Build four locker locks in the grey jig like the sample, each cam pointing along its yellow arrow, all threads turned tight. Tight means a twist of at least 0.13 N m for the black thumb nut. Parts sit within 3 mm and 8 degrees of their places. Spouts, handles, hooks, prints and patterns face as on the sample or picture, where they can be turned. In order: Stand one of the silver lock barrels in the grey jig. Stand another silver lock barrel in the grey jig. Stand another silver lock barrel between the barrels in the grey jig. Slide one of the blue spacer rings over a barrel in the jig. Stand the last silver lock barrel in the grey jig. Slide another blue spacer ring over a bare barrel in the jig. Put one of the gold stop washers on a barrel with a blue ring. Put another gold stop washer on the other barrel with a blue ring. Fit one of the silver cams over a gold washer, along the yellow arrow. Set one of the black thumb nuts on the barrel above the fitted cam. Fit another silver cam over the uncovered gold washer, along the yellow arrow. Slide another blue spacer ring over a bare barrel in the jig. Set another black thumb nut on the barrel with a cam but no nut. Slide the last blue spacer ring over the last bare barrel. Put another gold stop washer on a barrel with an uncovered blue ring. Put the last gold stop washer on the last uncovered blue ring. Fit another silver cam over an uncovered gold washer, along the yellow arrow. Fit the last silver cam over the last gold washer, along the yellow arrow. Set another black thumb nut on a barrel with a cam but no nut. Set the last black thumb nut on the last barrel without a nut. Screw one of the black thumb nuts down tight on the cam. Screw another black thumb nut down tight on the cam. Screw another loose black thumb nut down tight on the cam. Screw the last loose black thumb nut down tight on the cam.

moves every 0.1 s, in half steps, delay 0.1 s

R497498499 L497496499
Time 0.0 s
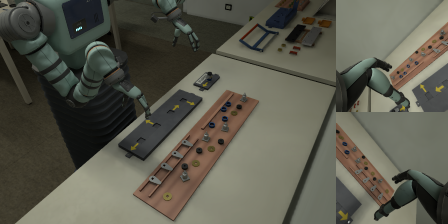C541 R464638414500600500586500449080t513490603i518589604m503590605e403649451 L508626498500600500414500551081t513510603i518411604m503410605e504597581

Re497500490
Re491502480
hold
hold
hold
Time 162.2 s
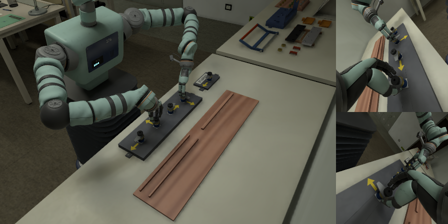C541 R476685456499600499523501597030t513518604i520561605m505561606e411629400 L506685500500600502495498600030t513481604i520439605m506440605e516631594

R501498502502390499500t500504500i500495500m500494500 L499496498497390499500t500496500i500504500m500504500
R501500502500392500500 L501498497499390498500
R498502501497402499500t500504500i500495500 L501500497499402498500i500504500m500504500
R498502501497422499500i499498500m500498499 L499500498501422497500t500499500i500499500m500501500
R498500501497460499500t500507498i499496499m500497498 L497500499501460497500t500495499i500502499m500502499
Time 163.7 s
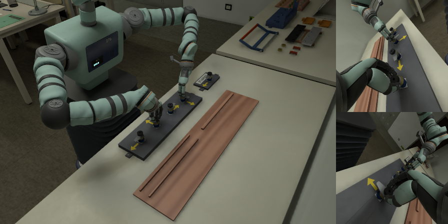C541 R476686456499600498560502580017t512525604i520556605m505554604e404623397 L506686500501600501535499594017t513475604i520444605m505445604e517630591

R495500503502596499500t503504499m500498500e486524496 L497496499500598500500
R496500505502598499500t502502499i499498499m500499500 L497496499500600500500
R498498504501604497500 L497496499500602500500
R498498504499608498500 L497496499500606500500
R500498504499610498500t503506499i500496499m500497499 L498496501502608499500t500491497i500504499m500505498
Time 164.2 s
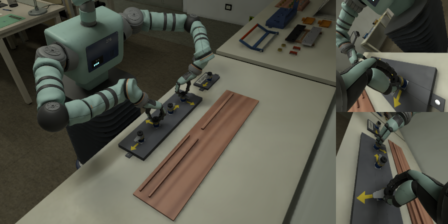C541 R475686456498600500600502498018t512524604i520556605m505554605e409630399 L507686500500600499597500526017t513475604i520444605m505445605e521635572

R500498504498608497500t502507498 L498496501501606497500t500493498i500503499m500504499
R499496505498590497500t501503500i500499500m500499500 L498496501501590497500t500497500i500501500m500501500
R500496504499564498500t500499500i500501500m500501500 L498496501501566497500t500501500i500499500m500499500
R499498503497536499500t500498500i499502500m500502500 L498496501502536499500m500499500
Rt500498500i500503500m500503500 Lt500501500i500498500m500498500
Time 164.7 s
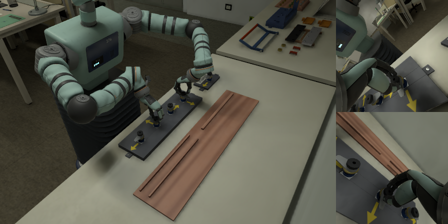C541 R476686457500600500569500427020t512523604i520556605m506554605e426628409 L507686499500600499585500448020t514476604i520443605m505444605e522633556

Rt500498500i500503500m500503500 Lt500502500i500497500m500498500
Rt500498500m500503500 L497498502t500503500i500497500m500497500
Rt500498500 Li500499500
R498496501500498500500t500498500i500501500m500503500 L498496501499498498500t500503500i500499500m500498500
R498494501502480499500t501498500 L498494501499480498500t499502500m500498500
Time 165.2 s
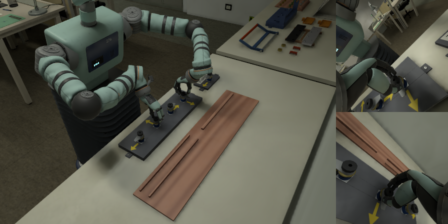C541 R476686457500600500567500426026t512520604i520559605m506558605e426628409 L507686499500600500585500447026t513479604i520441605m505441605e522633556

R497492502502456499500m500502501 L498492501500456500500t499502500i500499500
R496492500500428500500t501498501i500501501 L496492500500426500500
R496492500500406500500i500501500 L497494502500404500500
R496494500500394500500i500501500 L497496502500394500500
R497496499502390499500 L497496502500392500500t500501500
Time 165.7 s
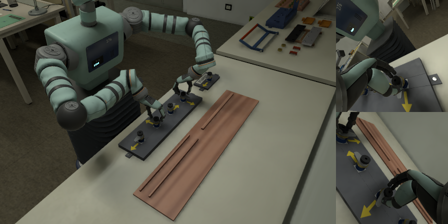C541 R475685457499600500598501479030t513518605i520560605m506561605e408632399 L507685500501600500600499507029t513481604i520440605m505439605e521634572

R497496499502392499500 L497496502498394501500
R499496498502396499500 L498498501498396501500e485480578
R501496497503398501500 L498498501497396499500
R501496497503398501500 L497498502497396499500
R502496499502398499500 L497498502498398501500
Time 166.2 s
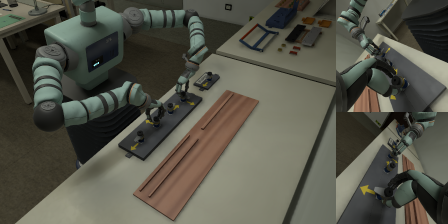C541 R475685456499600499570502571031t513518605i520561605m506561606e403626397 L507685500501600501547498588030t513482604i520440605m505439605e517628592

R500496500502396499500 L494498501498398501500
R500496500502394499500 L495496499500396500500
R499496503502392499500t500502500m500499500 L496496498500394500500
R499498503500390500500t500506500i500496500m500494500 L499498498497390499500t500496500i500504500m500505500
R500500500498392501500m500495500 L502498499498390497500
